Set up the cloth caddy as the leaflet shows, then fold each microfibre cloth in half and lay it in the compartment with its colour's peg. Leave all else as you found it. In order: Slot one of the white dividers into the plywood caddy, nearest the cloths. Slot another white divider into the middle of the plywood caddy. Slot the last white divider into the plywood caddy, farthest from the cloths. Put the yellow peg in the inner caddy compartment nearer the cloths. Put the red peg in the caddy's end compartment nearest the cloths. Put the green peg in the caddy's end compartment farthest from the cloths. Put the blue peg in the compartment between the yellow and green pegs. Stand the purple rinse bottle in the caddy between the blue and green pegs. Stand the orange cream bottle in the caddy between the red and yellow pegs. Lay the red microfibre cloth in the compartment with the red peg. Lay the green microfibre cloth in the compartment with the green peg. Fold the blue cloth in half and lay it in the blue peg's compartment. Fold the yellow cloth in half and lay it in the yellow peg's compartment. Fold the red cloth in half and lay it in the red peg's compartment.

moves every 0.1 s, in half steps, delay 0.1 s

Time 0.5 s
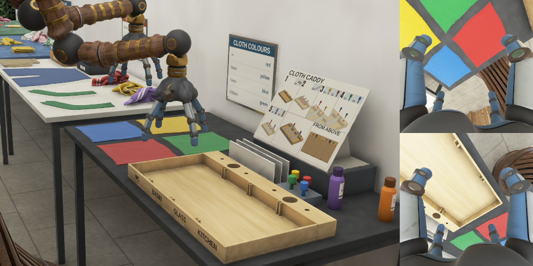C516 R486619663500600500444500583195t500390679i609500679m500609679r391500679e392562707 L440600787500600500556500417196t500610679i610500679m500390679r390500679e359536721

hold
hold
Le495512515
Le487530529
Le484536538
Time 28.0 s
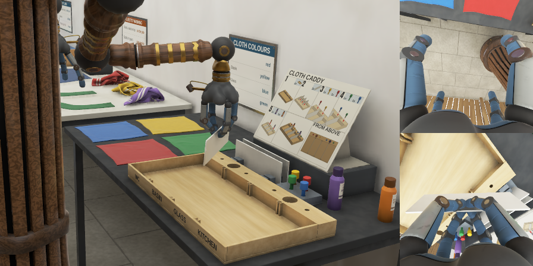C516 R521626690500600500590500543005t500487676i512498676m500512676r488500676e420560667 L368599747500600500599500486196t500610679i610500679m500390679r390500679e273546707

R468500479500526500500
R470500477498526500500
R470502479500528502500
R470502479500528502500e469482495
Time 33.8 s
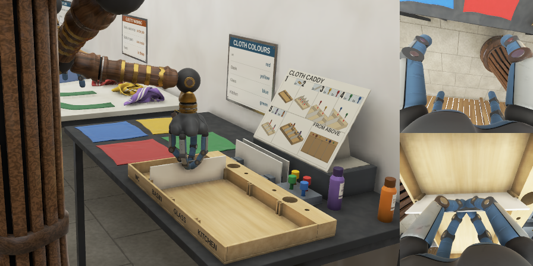C516 R497651676504600496595495469005t500487676i512498676m500512676r488501676e395561653 L368599747500600500599500486196t500610679i610500679m500390679r390500679e273546708

R502500496
R502502496t499520486
Rt499520486
R500504496t499520486
Rt499520486
R500506498t499520486r521485486
Rt499520486
R500508496t499520486
Rt499520486
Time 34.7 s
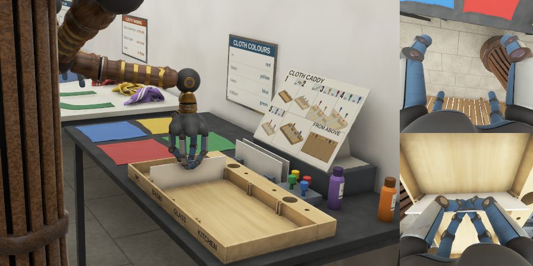C516 R497651676504600496595495469005t500487676i512498676m500512676r488501676e395561653 L368599747500600500599500486196t500610679i610500679m500390679r390500679e273546708

Rt499520485
Rt499520485
Rt499521485
Rt499520486
Rt499520486
Rt499520486
Rt499520486
Rt499516490i483508489m504484490r517494490
Rt500505497i494504497m501494497r506496497
R500506496t500499500i501500500m500501500r499500500
R502504496t500499500m500501500
Rt500498500i502501500m501501500r498499500
R500500496t500498500i502501500m501502500
Rt500497500i503501500m501502500r498499500
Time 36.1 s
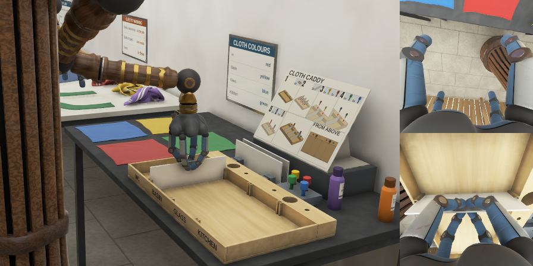C516 R497651676504600496595495469010t500485677i514497676m499514677r486502677e396561653 L368599747500600500599500486196t500610679i610500679m500390679r390500679e273546708

R500498498t500497499i503501500m501502499r498499499
Ri503501500r498499499
Rt500501500i501500500
Rt500501501i502500501m500502501r498500501
Rt500499502i503501502m500504502r496500502
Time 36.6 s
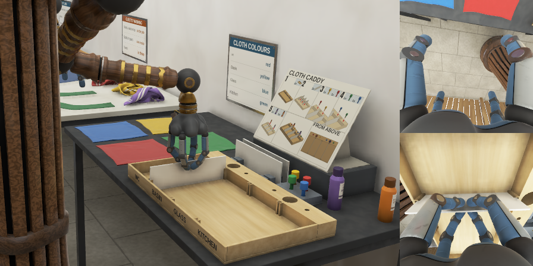C516 R497651676504600496595495469015t500482676i517498676m500516676r483501676e395561653 L368599747500600500599500486196t500610679i610500679m500390679r390500679e273546708

Rt500496502i504501502m500505502r496499502
R502496496r496499502
R502488496t500497501i503501501m500503501
R500474498r498500501
R500458498
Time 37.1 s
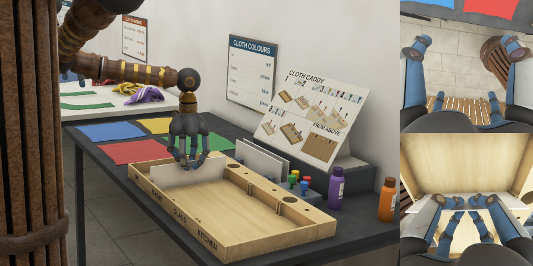C516 R497650675504600496595495469023t500479678i521499678m500521678r479500678e395560653 L368599747500600500599500486196t500610679i610500679m500390679r390500679e273546708

R506452501498496500500
R515458507498490498500
R525472512498484496500
R534486517497476494500
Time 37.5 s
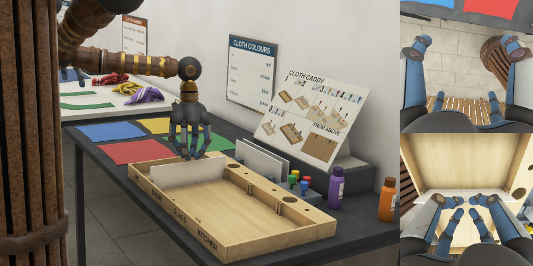C516 R498642676504600495596494472024t500478678i522500679m500522678r478500678e395558655 L368599747500600500599500486196t500610679i610500679m500390679r390500679e273546708

R540496522497468492500
R542498522499468492500
R542500522499468492500
R540498522499468490500
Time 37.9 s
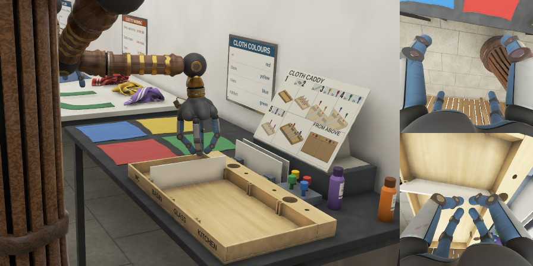C516 R506639681510599495599489492024t500478678i522500679m500522678r478500679e400563655 L368599747500600500599500486196t500610679i610500679m500390679r390500679e273546708

R540498522497468490500
R542498522497468492500
R543498524499468492500e528520501
R544498522499468492500e526518499
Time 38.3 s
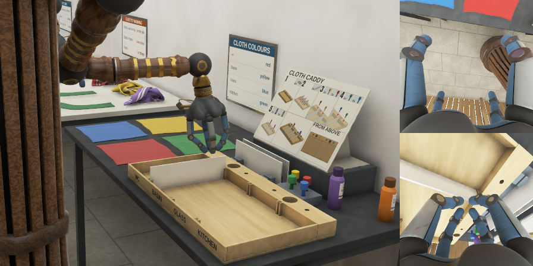C516 R516639687518598496596483520024t500478678i522500679m500522678r478500679e406569654 L368599747500600500599500486196t500610679i610500679m500390679r390500679e273546708

R542498522499468492500
R542500522499468492500
R542500520499468490500
R542498522499468490500
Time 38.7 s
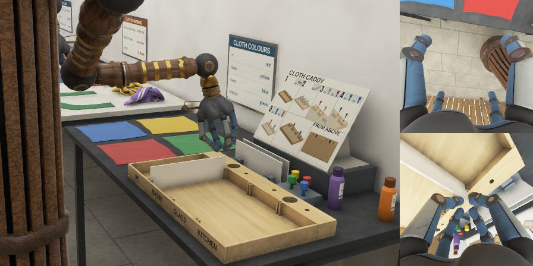C516 R525639692524597499589479541024t500478678i522500679m500522678r478500679e413573654 L368599747500600500599500486196t500610679i610500679m500390679r390500679e273546707

R542496522499468492500
R542498522499468492500
R544498522499468492500e532516501
R542498520499468492500e532514501
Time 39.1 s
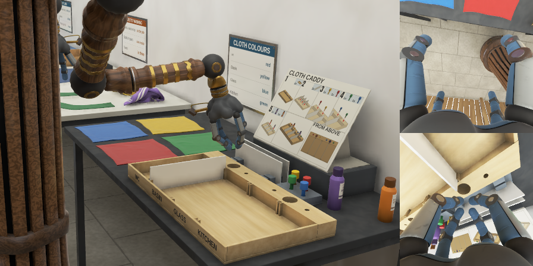C516 R536638699530595505572474564024t500478678i522500679m500522678r478500679e420579653 L368599747500600500599500486196t500610679i610500679m500390679r390500679e273546707

R542498522499468490500e534516497
R544498522499468490500e536518496
R542498520499468492500e538516498
R542498520499468492500e538514498
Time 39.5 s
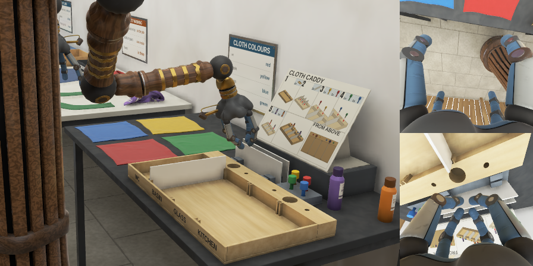C516 R546638705534593511552472580024t500478678i522500679m500522678r478500679e428582653 L368599747500600500599500486196t500610679i610500679m500390679r390500679e273546707

R540498520499468492500e536514496
R536498517499468490500e532516495
R527508513499474492500
R521522510500486496500
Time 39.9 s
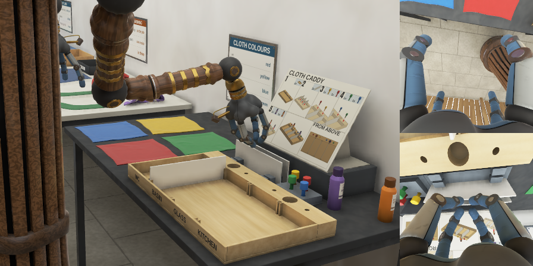C516 R555638710537591517529471591024t500478678i522500679m500522678r478500679e436585652 L368599747500600500599500486196t500610679i610500679m500390679r390500679e273546707

R515528505
R506524499
R500514496502500500500
R500504496
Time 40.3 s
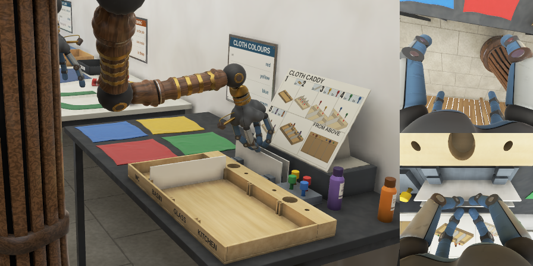C516 R558643712537591519523471593024t500478678i522500679m500522678r478500679e439587651 L368599747500600500599500486196t500610679i610500679m500390679r390500679e273546707

hold
hold
hold
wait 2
R500498500
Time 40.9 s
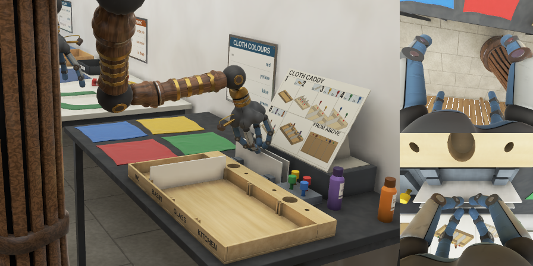C516 R558644712537591520522471593024t500478678i522500679m500522678r478500679e439588651 L368599747500600500599500486196t500610679i610500679m500390679r390500679e273546707

hold
R502500498
hold
hold
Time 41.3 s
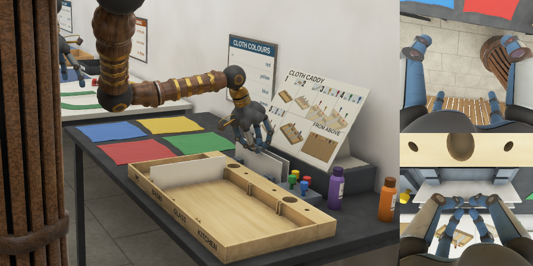C516 R558644712537591520523471593024t500478678i522500679m500522678r478500679e439588651 L368599747500600500599500486196t500610679i610500679m500390679r390500679e273546707

hold
R500500496
R500502496
R500506496
R498508496
R500510498
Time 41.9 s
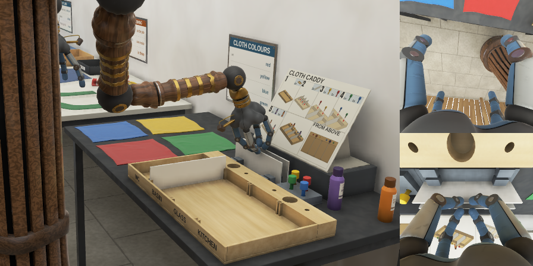C516 R558645712537591520522471593024t500478678i522500679m500522678r478500679e439588650 L368599747500600500599500486196t500610679i610500679m500390679r390500679e273546707

R500510498
R500510496
R500510496
R502510498
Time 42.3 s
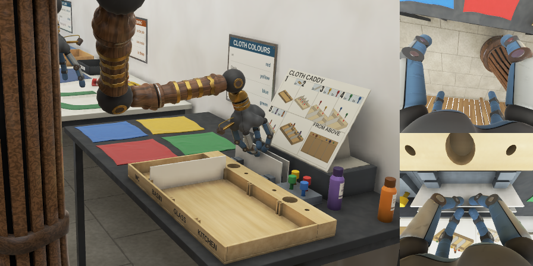C516 R558647712537591520523471593024t500478678i522500679m500522678r478500679e440589649 L368599747500600500599500486196t500610679i610500679m500390679r390500679e273546707

R502510498
R500510496
R500508496e500496502
hold
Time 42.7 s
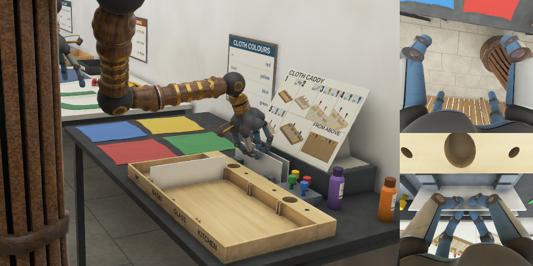C516 R558650712537591520523471593024t500478678i522500679m500522678r478500679e440590649 L368599747500600500599500486196t500610679i610500679m500390679r390500679e273546707

R500500498
hold
hold
hold
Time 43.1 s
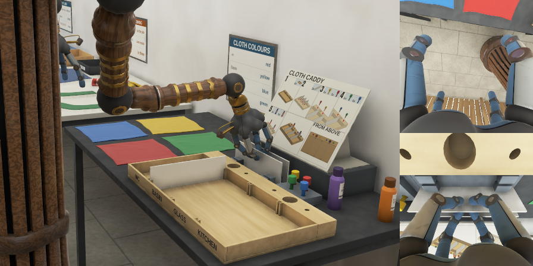C516 R558651712537591520522471593024t500478678i522500679m500522678r478500679e440589649 L368599747500600500599500486196t500610679i610500679m500390679r390500679e273546707

Rt500504500i495500500m500496500r504500500
hold
Rt500504500m500496500r505500500
Rt500504500i495500500m500495500r505500500
Rt500504500i499500500m500495500r505500500
Rt500504500m500495500r501500500
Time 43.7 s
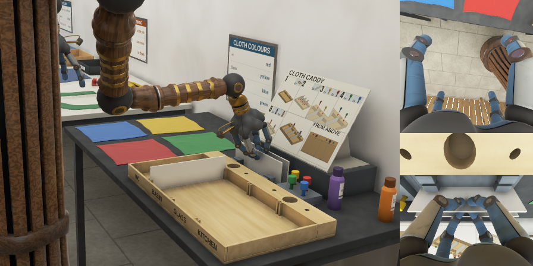C516 R558651712537591520522471593016t500483679i518499679m500518679r482500679e440589649 L368599747500600500599500486196t500610679i610500679m500390679r390500679e273546707

Rt500504497i491501495m500493495r508500495
Rt500511493i481501489m501483489r518499489
Rt500517488i472501482m501474481r528499481
Rt500517489i473503482m502474482
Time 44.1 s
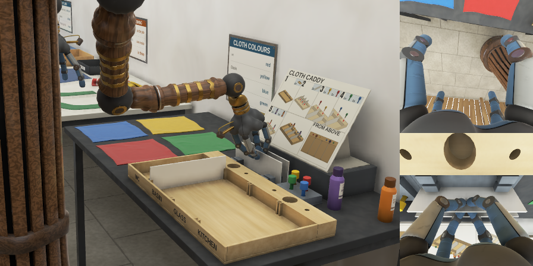C516 R558651712537591520523471593010t500485678i515498678m499515678r485501678e440589649 L368599747500600500599500486196t500610679i610500679m500390679r390500679e273546707

Ri476505484r525497483
Ri478506485r524496483
Ri478507485
Rr524495484
hold
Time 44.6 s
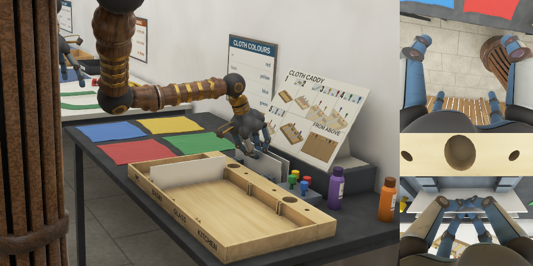C516 R557651711536591519523471593008t500486677i512496677m499514677r487502677e440589649 L368599747500600500599500486196t500610679i610500679m500390679r390500679e273546707

Ri478508485
hold
R504496500502498498500i478509485r524494484
R504494500500498500500
R504492502498500504500
R506492501495500509500i478511485m503476483r524493483
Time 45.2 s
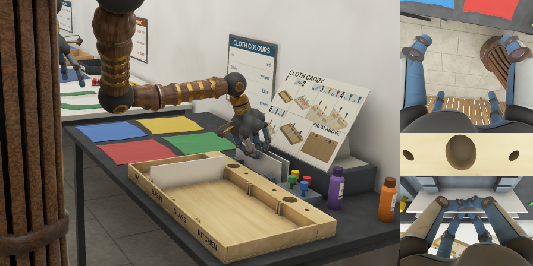C516 R557651711534592518523473593007t500487677i512496677m498514677r487502677e441589650 L368599747500600500599500486196t500610679i610500679m500390679r390500679e273546707

R506490501493500513500
R506488501493500513500
R506488503495498513500t499516490i478511485m503477484r523492484
R504488502493498513500
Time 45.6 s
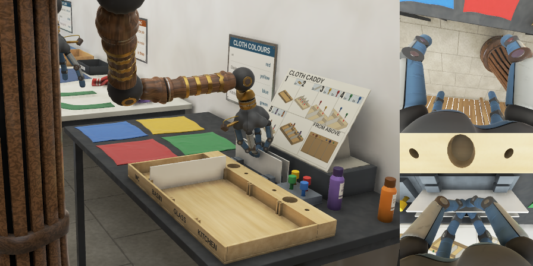C516 R558649712524596513525481595006t500487677i512497677m499513676r488501676e446584656 L368599747500600500599500486196t500610679i610500679m500390679r390500679e273546707

R504486500493500515500
R504488500493500515500
R504488502493500513500
R504488500493500513500t499515490i479511485m504478485r522491485
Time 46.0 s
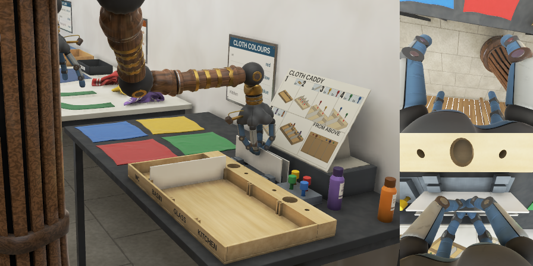C516 R558648712513599507527489596006t500487677i511498676m499512676r488501676e454578661 L368599747500600500599500486196t500610679i610500679m500390679r390500679e273546707

R502486498495500511500
R502486498497500506500
R500486498498500504500
R502486498
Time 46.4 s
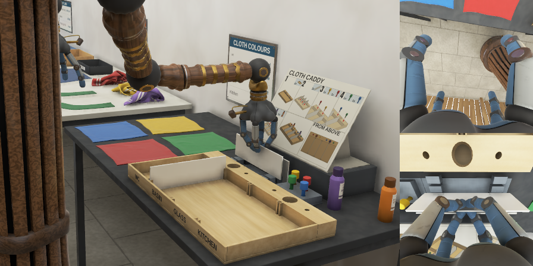C516 R559645712507600504528495596006t500487677i511498676m499512676r488501676e459574665 L368599747500600500599500486196t500610679i610500679m500390679r390500679e273546707

R502486496t499516490i479512486m503478486r522490486e503488510
R500488496
R500488498
R500486498t499516489r522489485
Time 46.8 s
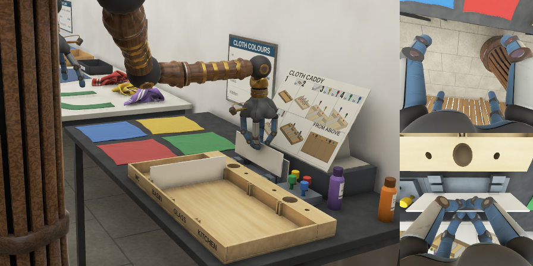C516 R558643712506600503527495596006t500487677i511498677m499512676r488501676e459572666 L368599747500600500599500486196t500610679i610500679m500390679r390500679e273546707

R500486498
R500486498
R502486496
R502488496
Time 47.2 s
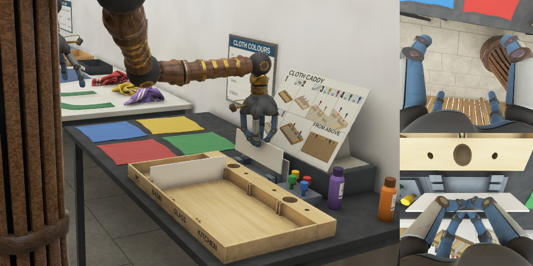C516 R558640712506600504528495596006t500487677i511498677m499512676r488501676e459571666 L368599747500600500599500486196t500610679i610500679m500390679r390500679e273546707

R500490498
R500492498t499516489i479513485m504479486r521488485
Rt499516489
Rt499516489
